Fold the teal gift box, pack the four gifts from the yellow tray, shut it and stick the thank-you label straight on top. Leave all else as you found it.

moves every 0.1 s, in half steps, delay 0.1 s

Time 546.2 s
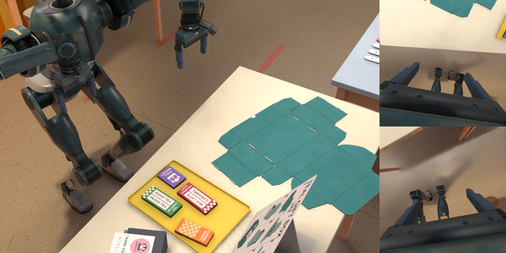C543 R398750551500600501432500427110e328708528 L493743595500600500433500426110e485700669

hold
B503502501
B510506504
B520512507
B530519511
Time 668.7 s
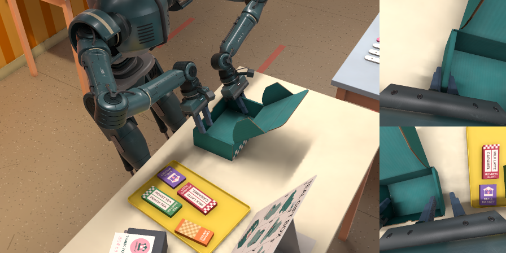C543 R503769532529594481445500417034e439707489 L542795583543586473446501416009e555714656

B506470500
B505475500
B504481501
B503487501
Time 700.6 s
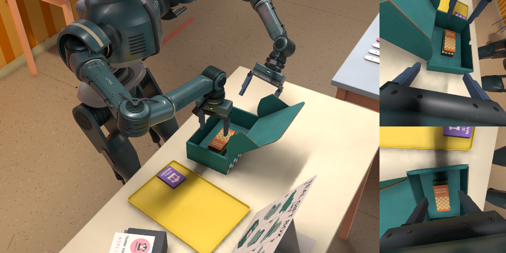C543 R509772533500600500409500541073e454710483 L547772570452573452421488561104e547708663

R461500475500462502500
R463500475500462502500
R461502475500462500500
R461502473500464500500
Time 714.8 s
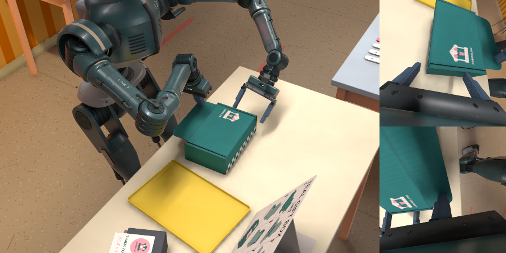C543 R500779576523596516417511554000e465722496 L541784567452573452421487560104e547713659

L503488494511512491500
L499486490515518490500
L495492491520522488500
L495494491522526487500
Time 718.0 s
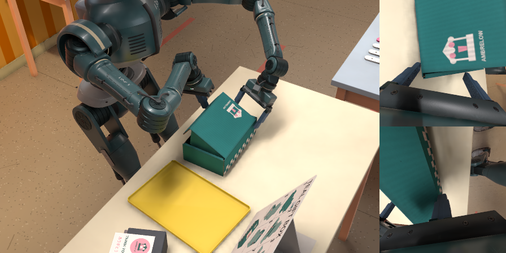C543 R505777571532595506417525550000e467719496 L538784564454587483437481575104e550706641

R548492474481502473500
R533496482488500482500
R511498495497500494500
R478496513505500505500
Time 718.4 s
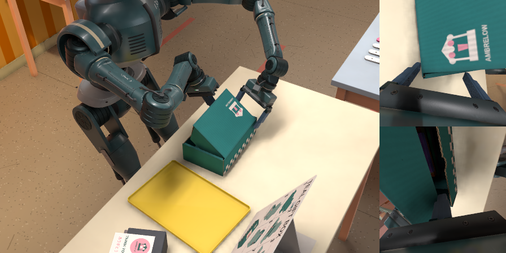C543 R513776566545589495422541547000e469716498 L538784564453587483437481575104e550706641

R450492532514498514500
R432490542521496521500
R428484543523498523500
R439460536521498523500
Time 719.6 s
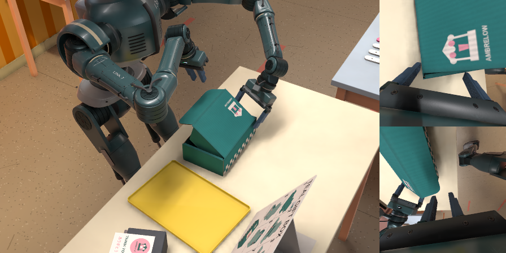C543 R499749575529594519416516551033e466706493 L538784564453587483437480575104e550706641

R502500500500500500538
hold
hold
hold
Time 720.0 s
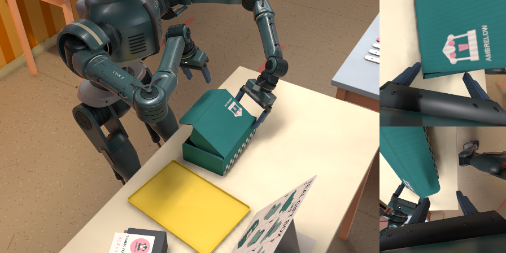C543 R499749575529594519416515551069e466706493 L538784564453587483437480575104e550706641

hold
R517502492499500496500 L501496496500502500500
R536504485499500490500 L501488492500504500500
R545506480500500488500 L499488490
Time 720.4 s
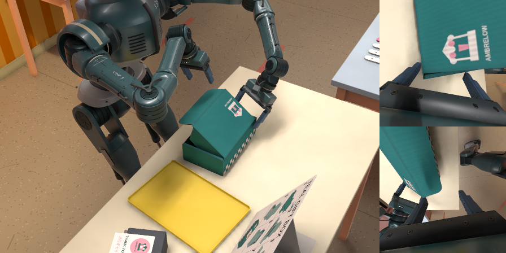C543 R502749574531593518416517551076e466706492 L538784564452587484438480576104e550706640

R543506481500500488500 L497498492
R543504481497500490500 L495510493
R543504481499500490500 L497516496
R539510483499500490500 L498514498
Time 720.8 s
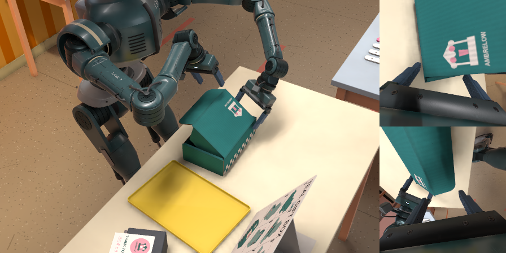C543 R511750570538591517418525551076e464707491 L537783562452587484439480576104e550706639

R530518488499500490500 L498514500
R512528498
R493538505
R485546508500500498500
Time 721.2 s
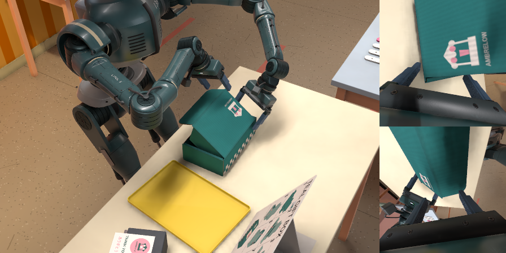C543 R515755568543589517419529551076e463709490 L537783562451586485439479576104e550707638

R487550508499500496500
R491554507
R495554505499500496500
R511540493497500496500
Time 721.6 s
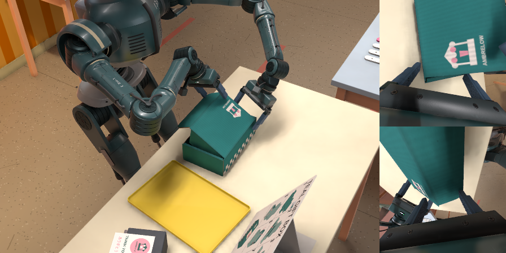C543 R512765570545588516420531551076e462716491 L537783562451586485439479576104e550707638

R527522481497500496497
R535500476501502504500
R538486475506502513500
R540482475512500520500
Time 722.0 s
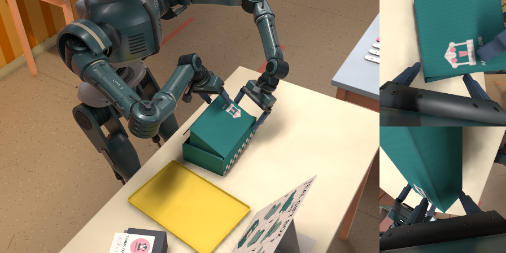C543 R517769566544588516420531551073e461718491 L537783562451586485439479576104e550707638

R537490477514500520500
R524496483510500513500
hold
R504500497
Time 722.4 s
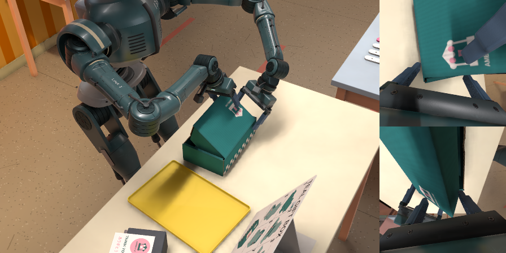C543 R523767563533591524417517553074e461716490 L537783562451586485439479576104e550707638

hold
R502504498498500498503
R500516500497500496500
R496528501495500493500e498508500
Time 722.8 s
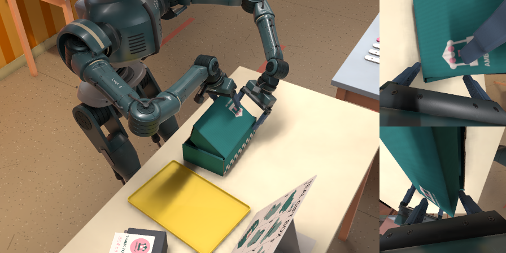C543 R523767563534591523417518553077e461716490 L537783562451586485439479576104e550707638

R496534501495500491500e498512502
R496532501495500491500e498512502
R489526505501500504500
R483518510510500517500
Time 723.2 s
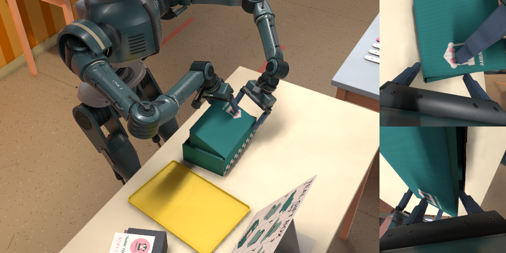C543 R522774564538590520418523552078e460718490 L537783562451586485439479576104e550707638

R483514510517500528500
R487514506520500531500
R493518505520500531500
R496520503517500526500
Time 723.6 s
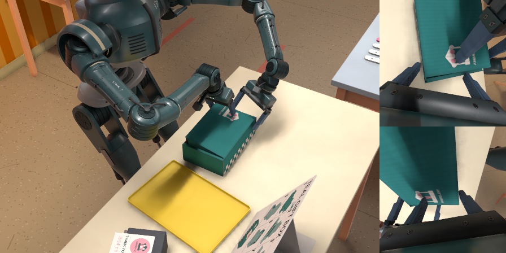C543 R519776565521593531416501553077e460720490 L537783562451586485439479576104e550707638

R498516502510500517500
hold
hold
R497472496 L510492501
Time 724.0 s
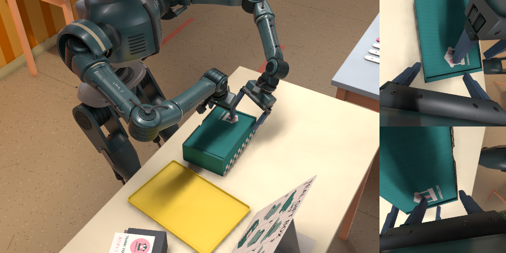C543 R518778565512592537416490553077e460722492 L537783562451586485439479576104e550707638

R492442485500500500460 L520472503
R484434456500494488460 L524448505499494496500
R473454428501488478500 L518438514502486498500
R469476411502484472500 L513436522506476501500
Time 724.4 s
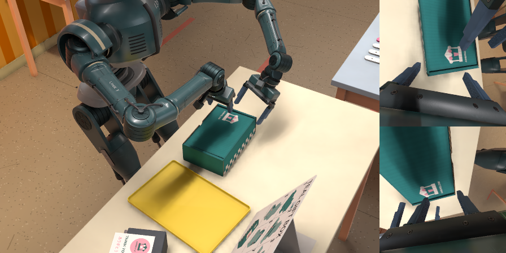C543 R516768559516591537414494551063e457718487 L541776563453587484437480575104e550704640

R468488407500484470500 L509442527510468503460
R468494405500484468500 L507456527510464503460e496462544
R468494403500482468500e376494460 L507472525510464503460e493470535
R466496403500482468500e377492472 L507482521510464503460
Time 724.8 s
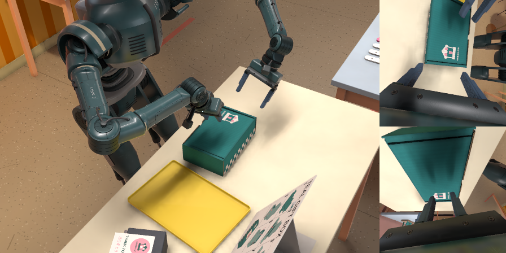C543 R509766540532586540410514541037e435717475 L543766568456587478422475557088e550697649

R466494403500482466500e377484482 L510486519512466504460
R466496405502482468500e384488491 L510492517512466504460
R466494403500482468500 L510494517510464503460
R466494405500484468500 L510494517510464501460
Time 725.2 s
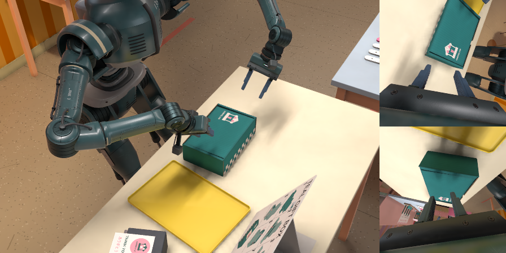C543 R502764520545576546411535529037e409715471 L545763572460588474411469533052e549693655

R466494405500484468500 L512494520512464502460
R466494403500482468500 L512492520512464504461
R464496403500482466500 L512494520510464503500
R464494407500482466500 L512494518510464503500
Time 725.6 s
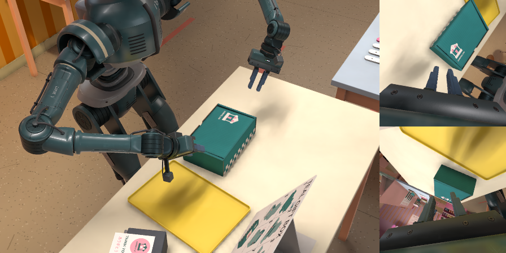C543 R494762499556564552419555519037e392713472 L547761576466589471406466506016e547691661

R464494407500482468500 L510494519510464503500e491482521
R464492407498482467500 L510492519510464503500
R464492407500482466500 L512492520510466503500
R464492407500482466500 L512494520512466504500
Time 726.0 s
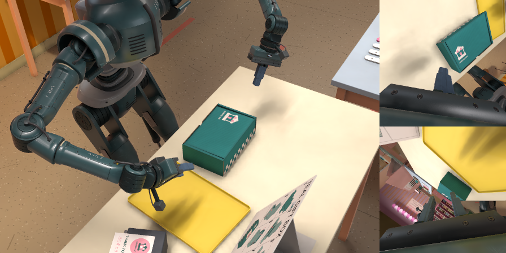C543 R486761480563550560432573510037e386713474 L549760580472591469409464479000e546688666

R465494411500482468500e529520496 L512494518512466502500
R471496426499486474500 L510494515510468501500
R479494443499488480500e533526498 L508494515508472501500
R485498460500492486500e528542504 L508496515508474503500
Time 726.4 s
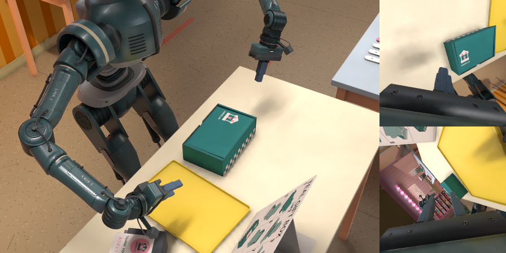C543 R479759462565536567449586504037e390717474 L551758584477593470417465456000e544686669

R491500477e515534506 L510494517508472503500
L510494519510468503500e494500517
R500500500 L509494521510464501500e493508519
L511494522510464503500
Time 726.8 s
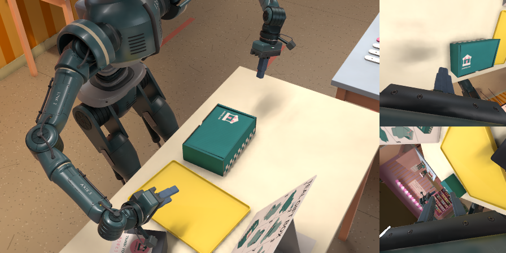C543 R478759458565533569453588502037e394723474 L553757587482594471430467437000e543685672

L512494520510464503500
L512492520512464504500
L509492521512464502500
L508494519510468501500
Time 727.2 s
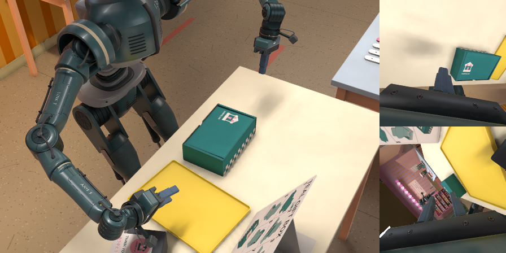C543 R478759458565533569453588502037e394723474 L555756592487596475450472418000e541685676

L505496511506482501500
hold
hold
hold
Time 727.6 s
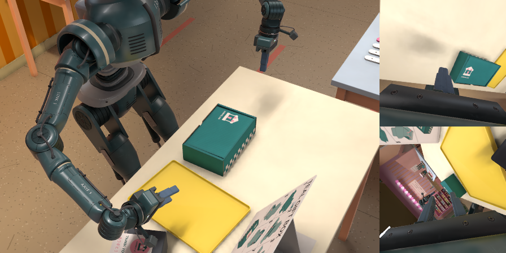C543 R478759458565533569453588502037e394723474 L556755594489597477459474412000e541684677

hold
hold
R498500500
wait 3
B500498499
B498493497
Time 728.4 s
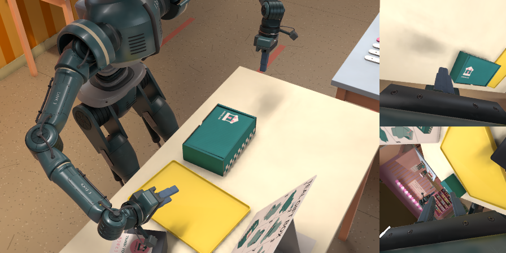C543 R477759458565533569453588502037e394723474 L556755594489597477459474412000e541684677

B496487495
L498498498500498500500 B494480492
B493475490
L500500500 B492470488
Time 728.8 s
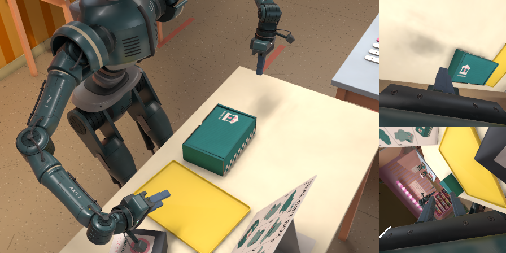C543 R470759453566533568453588503037e388723472 L551755587489597477459474413000e538684672

B491467486
B490464485
B490464485
B490464485
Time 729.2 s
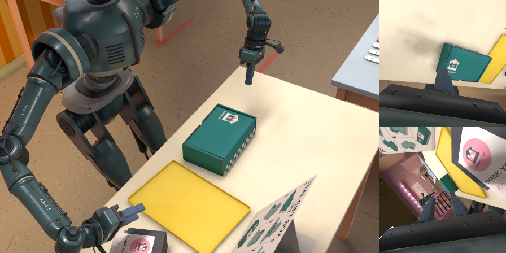C543 R453759442569533565453588505037e373723464 L540755573488597477455474414000e530684659

B490466486
B491469487
B493474489
B494479491
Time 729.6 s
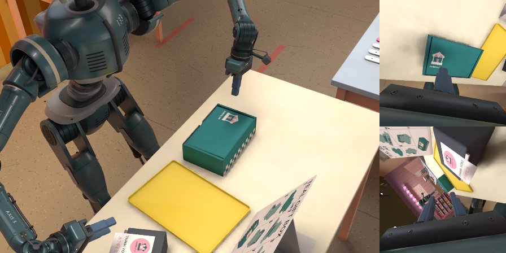C543 R436759432571533562453588507037e356723457 L528755559487597478452474416000e521684645

B496484493
B497491496
hold
hold
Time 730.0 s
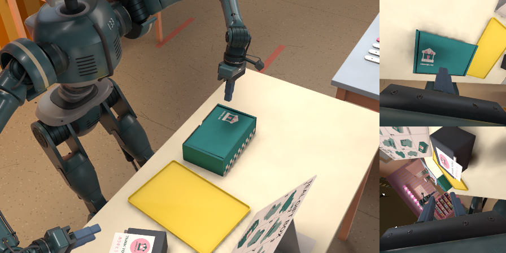C543 R428759428572533561453588508037e347723454 L522755553487597478450475417000e516684638

hold
hold
hold
hold
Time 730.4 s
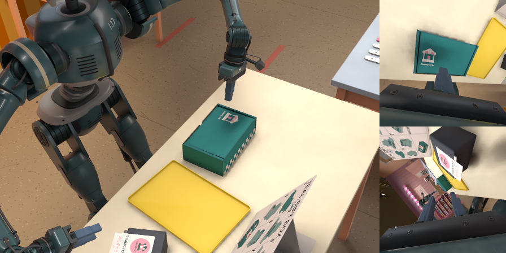C543 R429759428572533561453588508037e347723454 L523755554487597478450474417000e516684638

R504528499e516528504
R507556495500498500500e535560513
R509572495500498500500e548580518
R511568495e557584526
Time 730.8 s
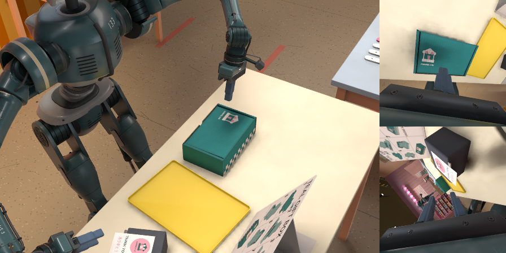C543 R430766427572533562453588507037e351728455 L523755554487597478450474417000e516684638

R514560504e555574527
R523542513e536546521
R528524520500500500500e515524512
R529510522
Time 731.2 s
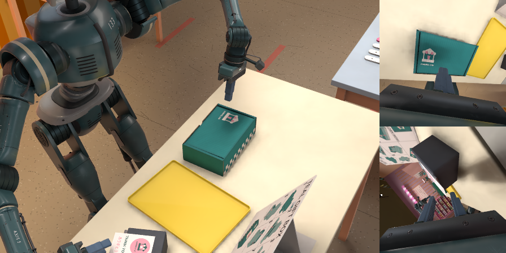C543 R433777429571533562453588507037e361743460 L523755554487597478450474417000e516684638

R522504519
R513498510
hold
hold
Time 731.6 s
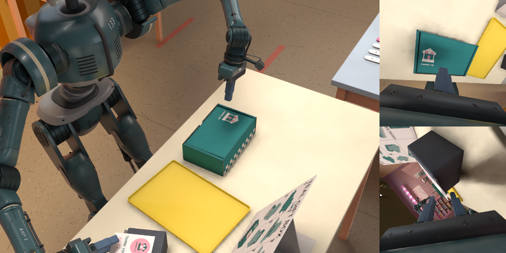C543 R437778432571533562453588507037e361745461 L523755554487597478450474417000e516684638

R500500500500500500463
hold
hold
hold
hold
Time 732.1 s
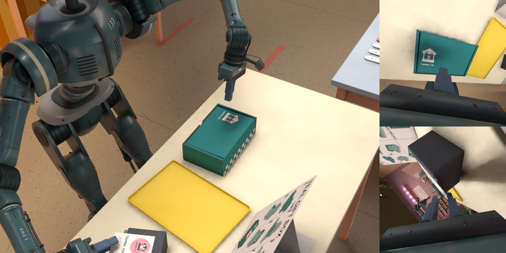C543 R437778432571533562453588507018e361745461 L523755554487597478450474417000e516684638

hold
R500500500
R500494500
R502476498
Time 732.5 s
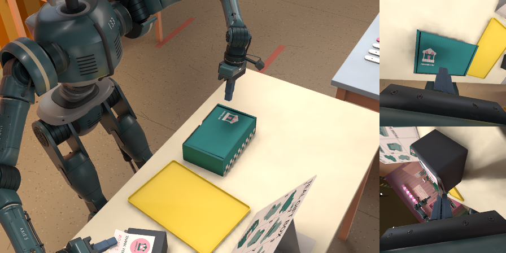C543 R438776432572532562455589507001e361744461 L523755554487597478450474417000e516684638

R508450497
R514434498499500504500
R520428503501500506500
R526430513501502506500
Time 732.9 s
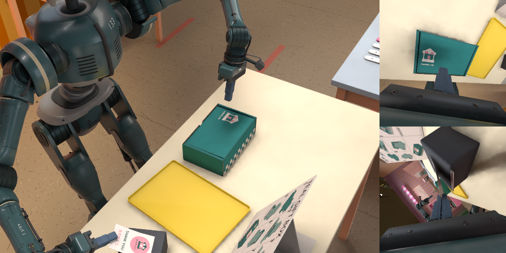C543 R439768432571533562453588507000e359742460 L523755554487597478450474417000e516684638

R537450545501506504500
R549476577502508502500
R554494596502510500500
R556498598502512500500
